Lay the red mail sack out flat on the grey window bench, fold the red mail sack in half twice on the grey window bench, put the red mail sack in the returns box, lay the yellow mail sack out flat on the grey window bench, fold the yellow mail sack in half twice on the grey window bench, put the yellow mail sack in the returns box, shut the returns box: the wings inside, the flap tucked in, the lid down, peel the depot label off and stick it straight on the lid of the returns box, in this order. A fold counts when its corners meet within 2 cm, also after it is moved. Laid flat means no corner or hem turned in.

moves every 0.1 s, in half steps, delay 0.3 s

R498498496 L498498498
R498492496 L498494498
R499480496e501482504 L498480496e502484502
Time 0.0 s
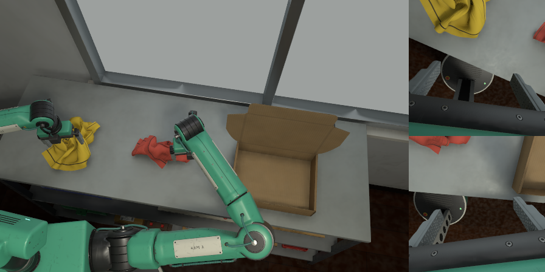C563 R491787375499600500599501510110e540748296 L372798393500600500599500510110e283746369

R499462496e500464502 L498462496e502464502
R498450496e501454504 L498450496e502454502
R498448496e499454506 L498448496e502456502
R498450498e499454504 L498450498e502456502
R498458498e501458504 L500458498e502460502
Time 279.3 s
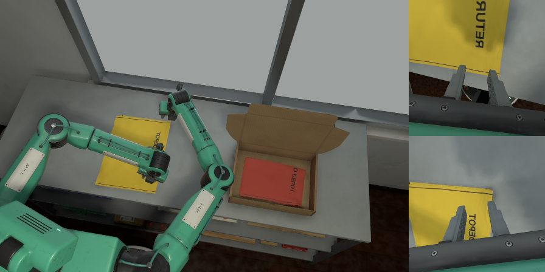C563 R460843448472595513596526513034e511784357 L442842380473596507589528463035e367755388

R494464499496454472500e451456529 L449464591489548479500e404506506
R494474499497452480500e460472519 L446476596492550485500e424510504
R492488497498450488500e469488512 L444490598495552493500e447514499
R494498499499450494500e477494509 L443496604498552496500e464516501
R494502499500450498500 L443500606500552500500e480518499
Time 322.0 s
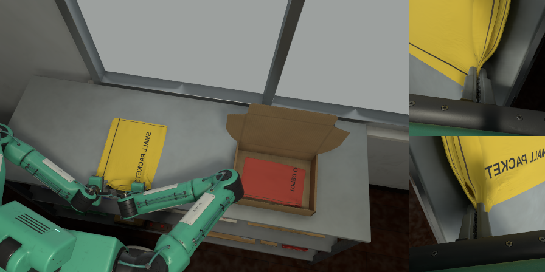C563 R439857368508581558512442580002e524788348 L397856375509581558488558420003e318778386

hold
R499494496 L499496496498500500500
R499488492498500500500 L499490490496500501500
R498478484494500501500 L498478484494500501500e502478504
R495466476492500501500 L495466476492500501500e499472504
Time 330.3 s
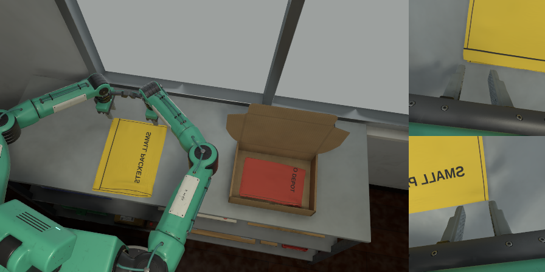C563 R451839444500600499517501599037e500770365 L399838452500600499484499401037e332762390

hold
R500500498 L500500498
R502510500498500500500 L500510498
R504522499496498501500 L500524500498500500503
R504540499496498501500 L502542500494500501500
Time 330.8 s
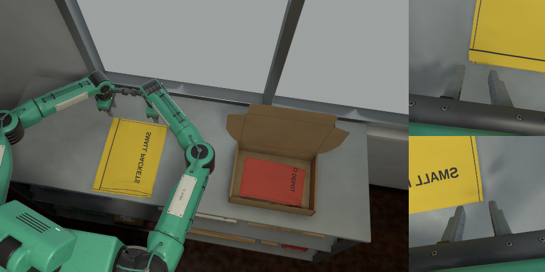C563 R451839445500600500517500599037e500770365 L399838453500600500484500401037e333763390

R506556501494500501505 L504556499494500501500
R504562499 L504562499496500501500
R504560498498500500500 L500560498498498500500
R501550496 L499550496e530530498
R501538496 L499538496500500500503
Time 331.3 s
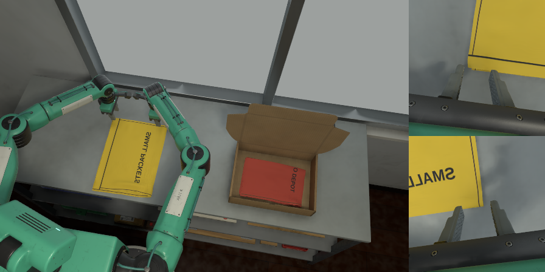C563 R452851445499600495516505599042e495777365 L400851454500600496484496401040e338771390

R499526496 L499526496
R499516496 L499516494
L500506498
R499500496
hold
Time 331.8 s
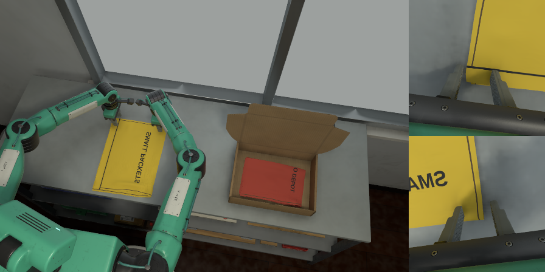C563 R452861445499600495516505599042e492783365 L400861454500600495484495401043e341776389

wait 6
R499496496
hold
hold
hold
R500500498 L499500496
R499504496 L499504496
R499508496 L499506496
R499508496 L499508496
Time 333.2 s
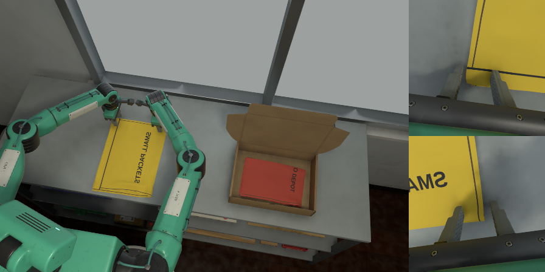C563 R452861445499600495516505599042e491783365 L400861454500600495484495401043e341777389

R499506496 L499508496
R502506498 L499510496
R502508498
hold
R502510498
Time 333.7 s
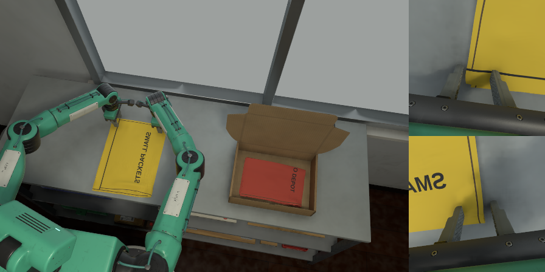C563 R452863445499600495516505599042e491784365 L400863454500600495484495401043e342778389

hold
hold
R502508498498498500500 L499508496
R502510498494498501500
R502510498494500501500
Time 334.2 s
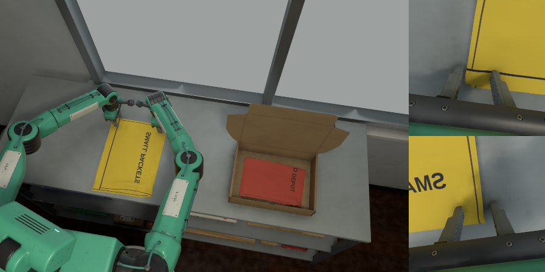C563 R452863445499600495516505599042e490784365 L400863454499600495484495401043e343778389

R501508496
hold
hold
R501508496498500500489 L499510496500500500489
R499508492 L499508492
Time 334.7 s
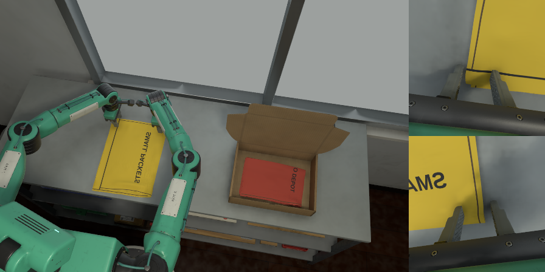C563 R452863445499600492515508598042e488784365 L400863453499600495484495401043e343778389

R498508486496500501479 L498508488498500500486
R498506482494500501500 L496508484
R500506482494500501490 L496508484498500500490
R497506480492500501500 L496508482494500501490
R498506482492500501494 L498508482492500501493
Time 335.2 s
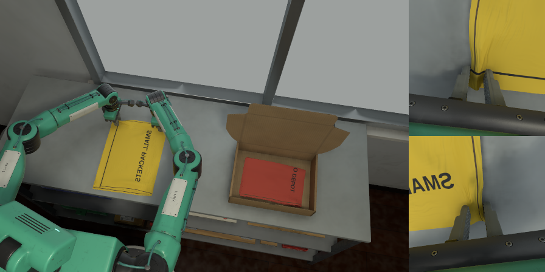C563 R452863444499600491515509598022e489784365 L400863452499600494484494401022e341778389

R500506484492500501494 L498508482492500501493
R500506484492500501500 L496510484492500501500
L496506488496500501495
hold
hold
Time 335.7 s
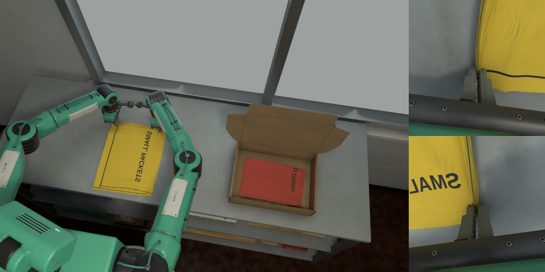C563 R451863440498599485515515598005e488785365 L399862449499599488485488402004e341778389

hold
R499500492502500500500 L497500494500500500500
R499492490506500499500 L497492492504500499500
R500476488514500498495 L498476488512502498500
R500460486520502497500 L498460486516502498500
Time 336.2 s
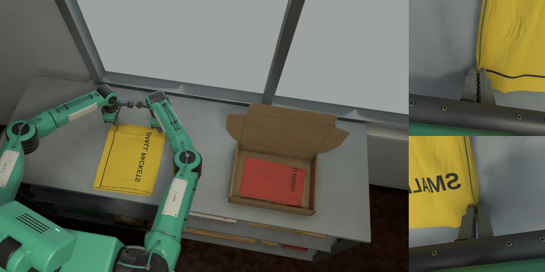C563 R451863440498599485515515598004e489785365 L399862448499599488484488402003e340778389

R498452484522502499500 L498454484518500498500
R498456484520500499500 L498456486516500498500
R499468490516500498500 L499468490512500498500
R499480494510500499500 L499480494508500499500
R498490496 L499490496
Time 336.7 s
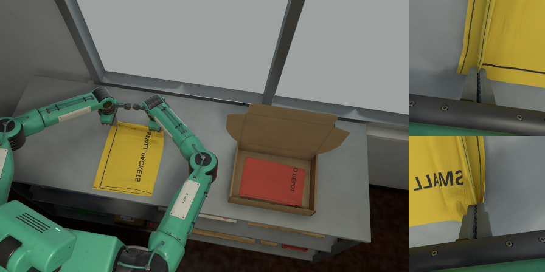C563 R451854437500600502516498599003e505780361 L399853445500600502484502401003e328771389

L500494498502500500500
L500498498
hold
hold
R502504502498500500500 L500502498
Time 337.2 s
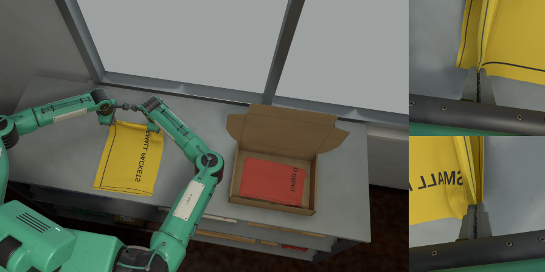C563 R451851436501600506516494599003e507779360 L399851445501600506484506402003e326769389

R505510505496500501500 L500508500498500500500e512504500
R506518513492500501500 L500518502496500501500e523510503
R509526519488500500500 L501524504496500501500
R509528521486498500500 L501528504496498501500
R509526519486498502500 L499526504496498501500
R510520513490500501500 L498520502
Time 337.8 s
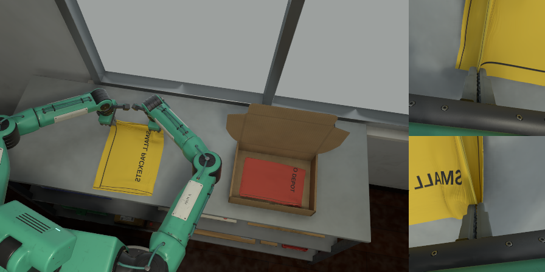C563 R452855439500600501516499599003e502781362 L399854446500600504484504401003e328770389

R507512505494500499500 L498510500498500500500
R506504501 L498504498
hold
hold
hold
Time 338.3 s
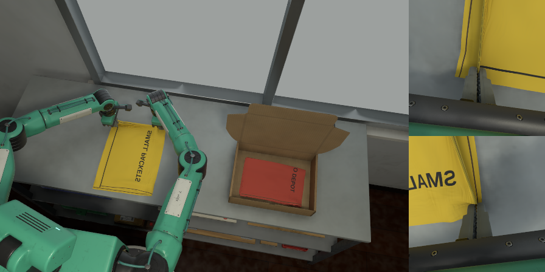C563 R453860443498600490515510598003e491784365 L399859447501600501485501401003e331774389

R500498498500500500500
hold
hold
hold
R504496498500500500524
hold
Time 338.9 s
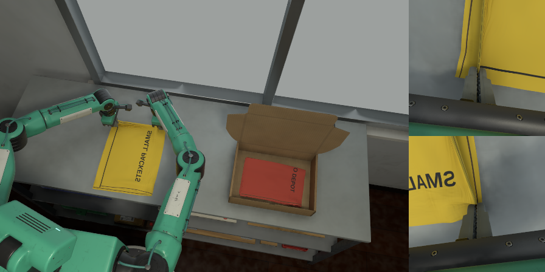C563 R452861443498599490515510598003e491784365 L399859447501600501485501401003e331774389

hold
R498498496502500498497
R499496496502500500490
R499496496
R499498496500500500510
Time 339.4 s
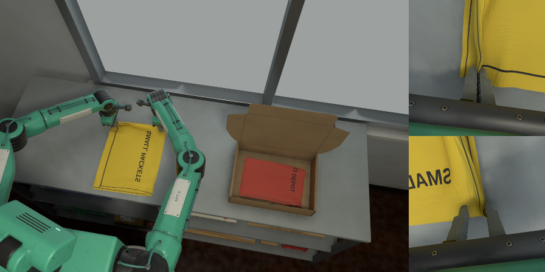C563 R453861443499600490515510598024e491784365 L399860447500600500485500401003e331774389

R499498496
hold
hold
hold
hold
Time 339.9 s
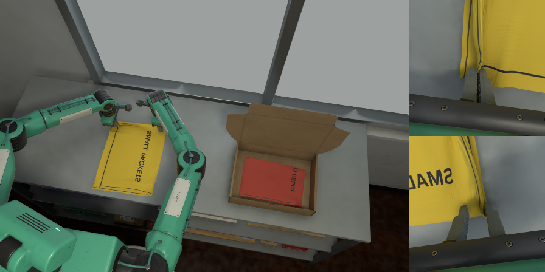C563 R453861443498600490515510598027e492784365 L399860447500600500485500401003e331774389

R500498498
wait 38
R502492498
R504482499
R504466501
R502452502502500500500
R498438500506500497500
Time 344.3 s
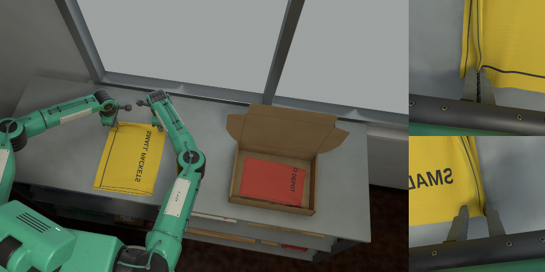C563 R453860443498600490515510598027e492783365 L399860447500600500485500401003e331774389

R498428500510500497514
R496438497510500499500
R496452497510500499500e518472498
R498474496506500499500
R500488498
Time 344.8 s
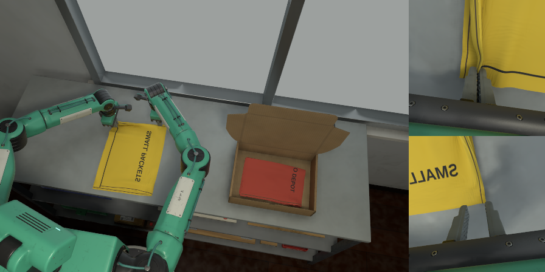C563 R453845444500600496515504599037e498776364 L399860447500600500485500401003e331774389

hold
hold
hold
hold
L500498500498500500500
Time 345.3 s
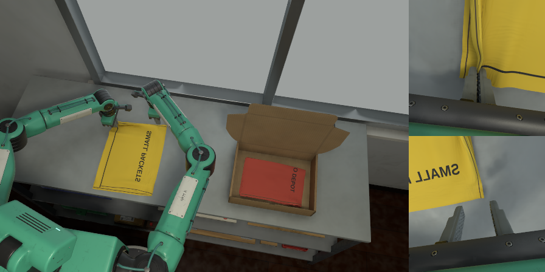C563 R453841444500600499515501599041e500774364 L399860447500600500485500401003e331774389

L501498504494498501500
L501502508490498503500
L501504510488500504500
L501504506488500502500
L500504502492500501500
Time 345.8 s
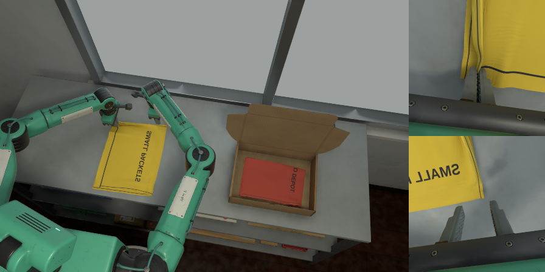C563 R452841444500600499515501599041e500774364 L399860448499600496486496401003e335775389

L500502498
hold
hold
hold
hold
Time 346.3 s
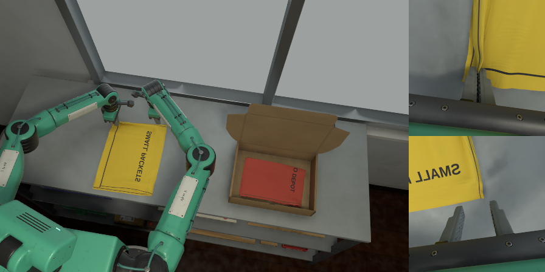C563 R453841444500600499515501599041e500774364 L399861449498599490485490402003e340777389

L499502496
L499506496
L499506496
L499506496
hold
L499506494500500500510
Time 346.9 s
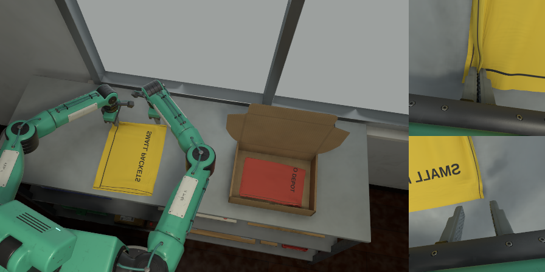C563 R453841444500600499515501599041e500774364 L399862449498599490485490402003e340778389

L499506492504500499507
L497506492506500499503
L497502490506500499500
L497500490
L497496494
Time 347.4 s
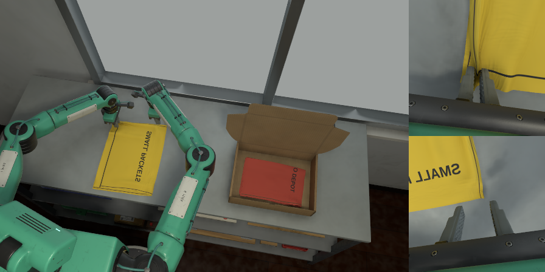C563 R453841444500600499515501599041e500774364 L399862449499600493485493401014e338778389

L499494496500500500500
L499494496
hold
hold
L500498498
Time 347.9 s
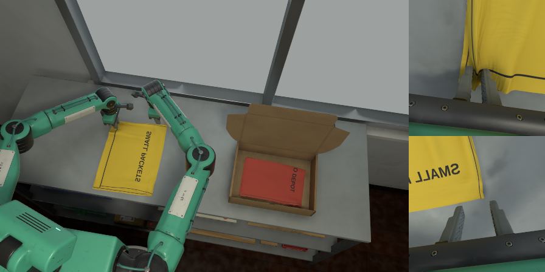C563 R453841444500600499515501599041e500774364 L399862448499600495485494401015e335777389

L500500498496500501500
L500502498490500501500
L499504496484502502500
L501506496482500502500
L499508496486500502500
hold
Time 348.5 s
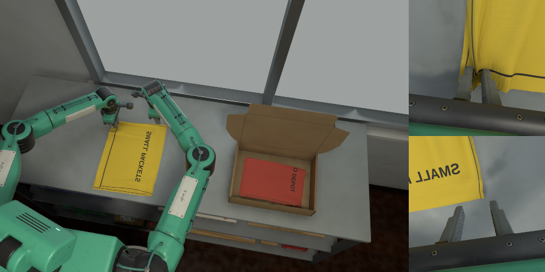C563 R452840444500600499515501599041e500774364 L399862448498599489485489402015e340778389

hold
L499508494
hold
hold
R492498485500508500500
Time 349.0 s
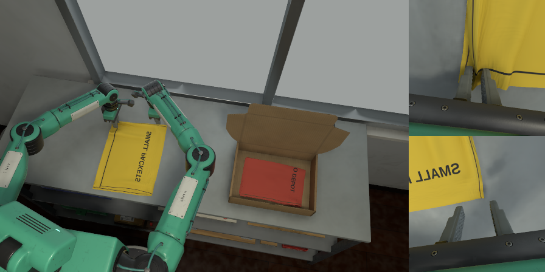C563 R453840444500600499515501599041e500774364 L399862448497598482485482403014e344779389

R484500468500518500503 L499506496
R470502443500530502500
R460504423500542502512
R452504407500550502500
R447506402500554502511e528512484
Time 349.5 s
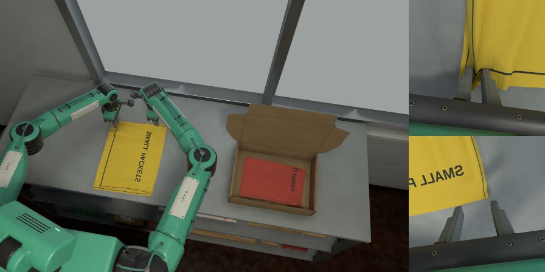C563 R450841439500600499524500597044e504775363 L399862448497598482485482403014e344779389

R445506400498556500500
R443506401498556500512
R439510407498556502500
R437514415498558502500
R436516424498558502500e474526505
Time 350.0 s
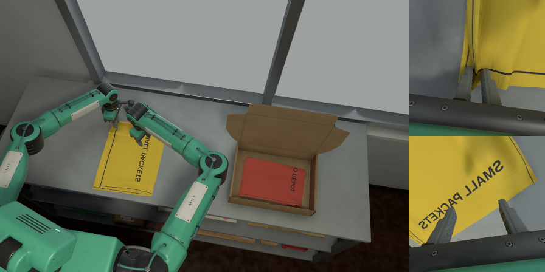C563 R437842415500600500566499575076e511779358 L399862448497598482485482403014e344780389

R434516428498556502500e469524508
R432516430498558502500
R433518432498558502500
R438516440498552500500
R444514443498548500500
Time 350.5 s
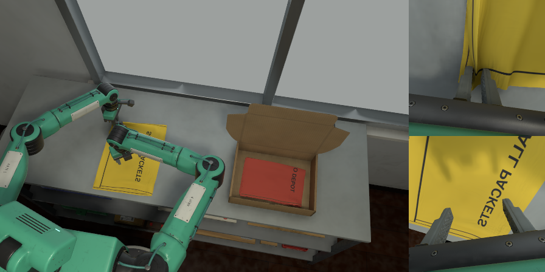C563 R419846393500600501595500530078e505786359 L399862448497598482485482403014e344780389

R460510457498536502500
R474508473500524502500
R488502487
R497500494
R502500498498500500500
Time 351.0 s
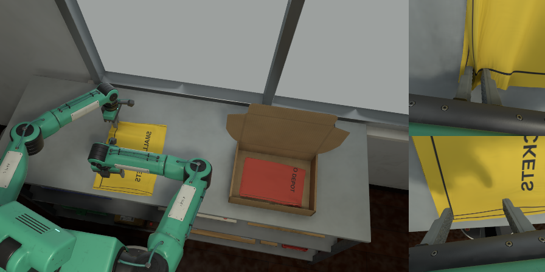C563 R405850379500600500599500488078e496795360 L399862448497598482485482403014e344780389

hold
R500498500
hold
hold
hold
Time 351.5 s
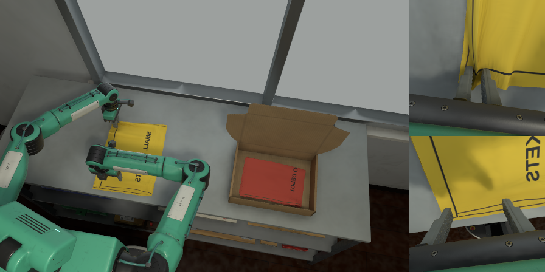C563 R404850378500600500599500485078e496795360 L399862448497598482485482403014e344780389

R500500500
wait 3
R502506500
R502512500
R500522498
R498530498502500500496
R498536498
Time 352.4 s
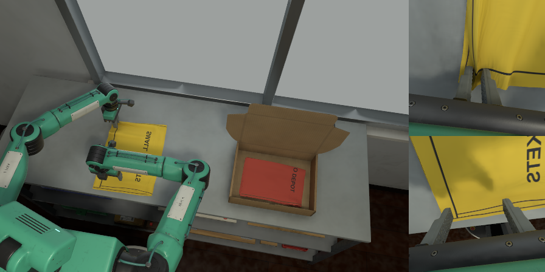C563 R404852378500600500599500485078e496796360 L399862448497598482485482403014e344780389

R500534498500500498496e496510497
R500526500e496506499
R500516500e498504498
hold
hold
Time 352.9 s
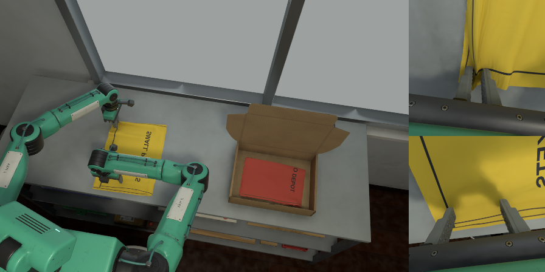C563 R404860378500600500599500485070e494799358 L399862448497598482485482403014e344780389

hold
R500500500
hold
R500502498
R500502498
R500502498
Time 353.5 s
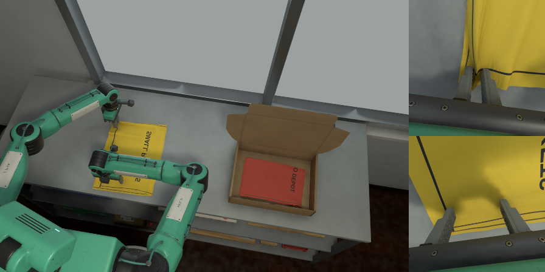C563 R404862378501600500599499485070e494799358 L399862448497598482485482403014e344779389

R500502498
R499502496
R499502492
R498502486
R498502484
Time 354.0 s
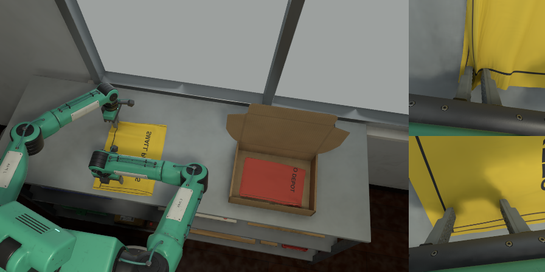C563 R404862378501600500599499485070e494800358 L399862448497598482485482403014e344779389

R498502486
R498502486
R498502484
R498502484
R500502488
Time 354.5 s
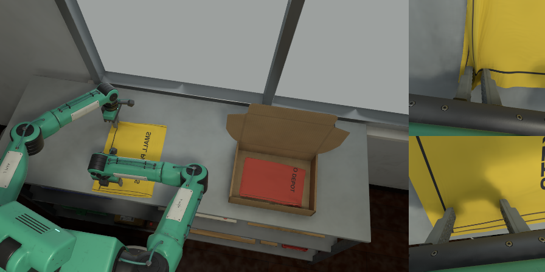C563 R403862375501600500599499485070e494800358 L399862448497598482485482403014e344779389

hold
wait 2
R499502496
R499502492
R499502490
R501502490
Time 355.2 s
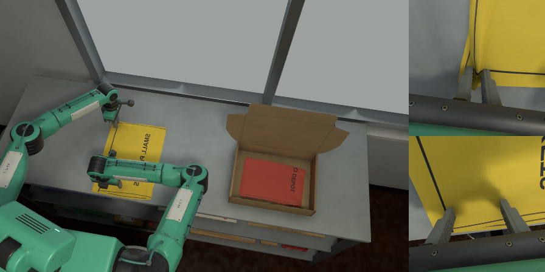C563 R403862373501600500599499485070e494801357 L399862448497598482485482403014e344779389

hold
hold
R500502498
R500500498
R500492498 L499504496
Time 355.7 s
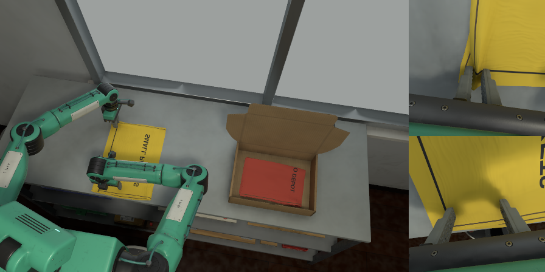C563 R403862372501600500599499485070e494801357 L399862448497598482485482403015e344779389

R502482502 L499500496
R507466509500496502500 L499494496
R514456518500488500500 L499486496
R533456536500476500500 L502478498504500499500
R550458556502464500494 L502474498506500499505
R564464570502452500500 L500474500506500499500
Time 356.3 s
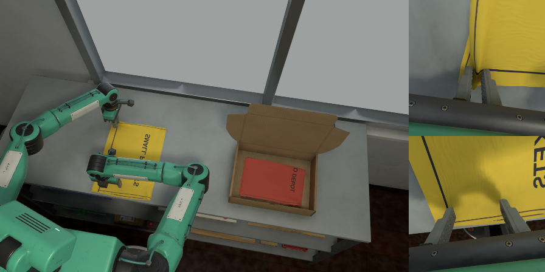C563 R404856374500600500599500489070e496798358 L399861448497598481485481403015e343779389

R571468580500446500494 L500476500506500499504
R573470583500444500500e540452499 L500476500506500499500
R574472585502442500495 L500474502508500499504
R569476584502442500500 L500474502508500499500
R563480585502442498495 L502474500506500499504
